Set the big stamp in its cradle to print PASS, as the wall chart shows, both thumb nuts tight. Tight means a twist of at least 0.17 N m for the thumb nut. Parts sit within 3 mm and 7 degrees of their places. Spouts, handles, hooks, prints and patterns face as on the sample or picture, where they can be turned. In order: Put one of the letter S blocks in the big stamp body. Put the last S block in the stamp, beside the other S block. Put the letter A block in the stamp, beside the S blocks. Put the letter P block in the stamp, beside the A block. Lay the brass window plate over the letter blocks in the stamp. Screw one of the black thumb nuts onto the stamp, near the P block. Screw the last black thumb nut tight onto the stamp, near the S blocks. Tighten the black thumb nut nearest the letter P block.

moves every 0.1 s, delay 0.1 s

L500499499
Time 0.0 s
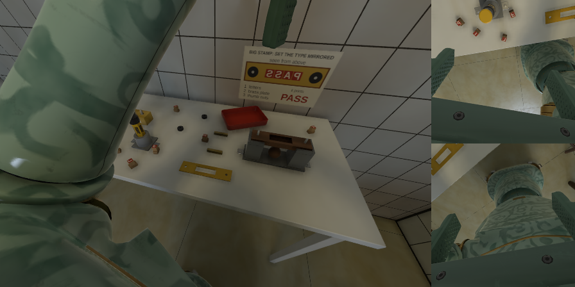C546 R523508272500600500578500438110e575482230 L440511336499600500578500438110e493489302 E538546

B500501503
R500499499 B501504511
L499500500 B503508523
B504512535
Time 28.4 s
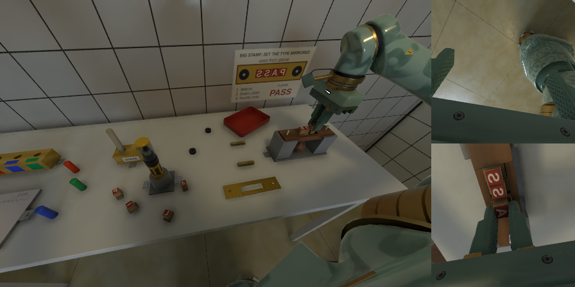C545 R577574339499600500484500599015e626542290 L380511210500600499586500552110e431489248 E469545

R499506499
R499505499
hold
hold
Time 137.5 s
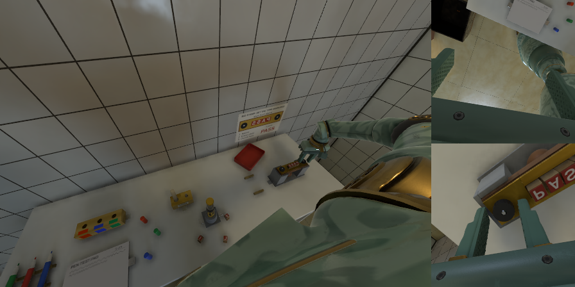C545 R616653365500600500400500500036e614555308 L363514237500600499586500552110e422494256 E469545

hold
R500500500
hold
R500500500500501500500
R500500500500508500500
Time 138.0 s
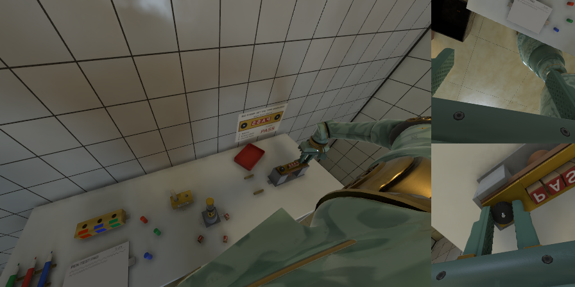C545 R616654366500600500400500501023e614555308 L363514237500600499586500552110e422494257 E469545

R500500500500518500500
R500500500500529500500
R500500500500537500500
R500500500500540500500
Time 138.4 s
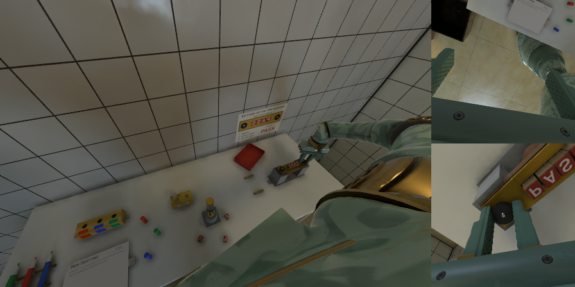C545 R616654366500600500405500530023e614555308 L363514237500600499586500552110e422494257 E469545

R501500500500539500500
R501500500500533500500
R501500500500525500500
R501500500500515500500
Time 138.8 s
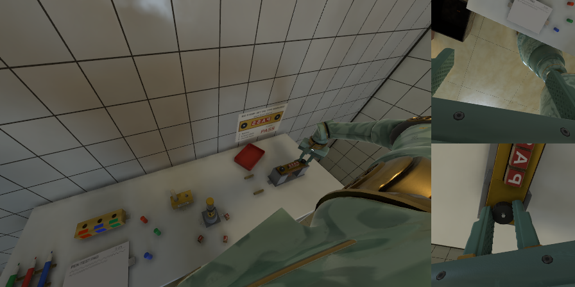C545 R616654366501600501431500573023e614555308 L363514237500600499586500552110e422494257 E469545

hold
hold
R501500500500501500527
hold
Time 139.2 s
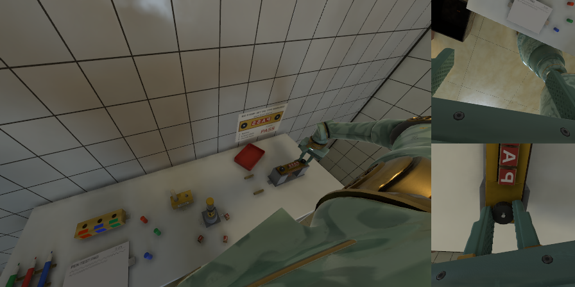C545 R616654366501600501437500578023e614555308 L363514237500600499586500552110e422494257 E469545

hold
hold
R500498499
R500490499
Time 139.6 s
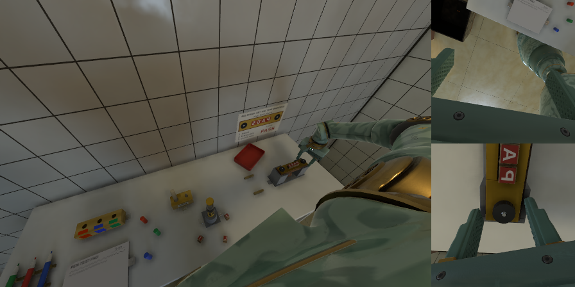C545 R616654366501600501438500578050e614555308 L363514237500600499586500552110e422494256 E469545

R500480499
R501468496
R503460491
R505456484
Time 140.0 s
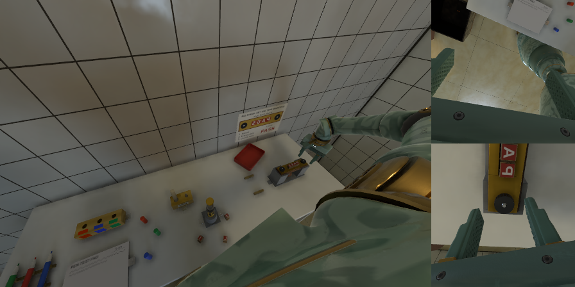C545 R617644364501600501438500578050e615540308 L363514237500600499586500552110e422494256 E469545

R508456479
R507466481
R505478487
R503490493
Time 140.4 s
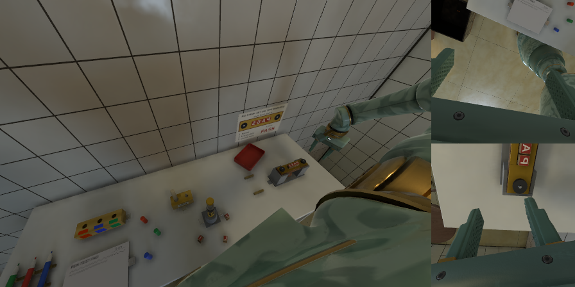C545 R620628357501600501438500578050e614521305 L363514237500600499586500552110e422494257 E469545

hold
hold
hold
hold
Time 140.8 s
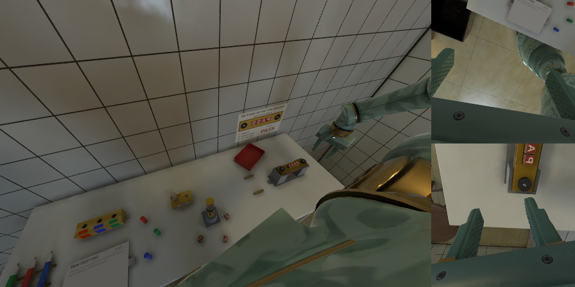C545 R620626356501600501438500578050e614520305 L363514237500600499586500552110e422494256 E469545

hold
hold
hold
hold
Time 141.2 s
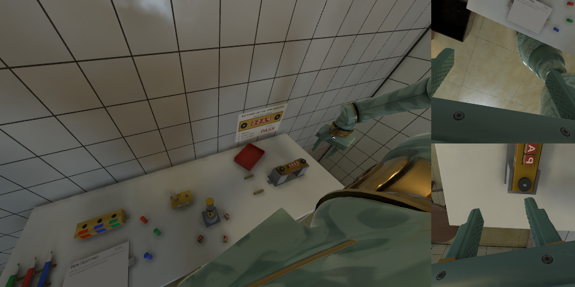C545 R620626356501600500438500578050e614520305 L363514237500600499586500552110e422494256 E469545

hold
hold
hold
hold
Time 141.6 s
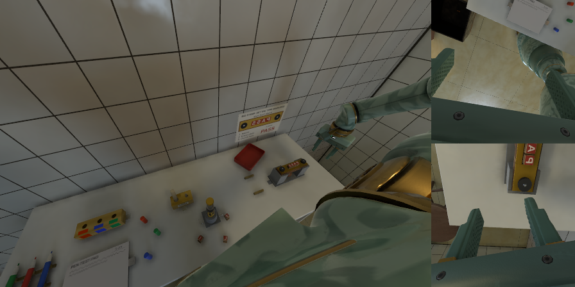C545 R620626356501600500438500578050e614520305 L363514237500600499586500552110e422494256 E469545

done
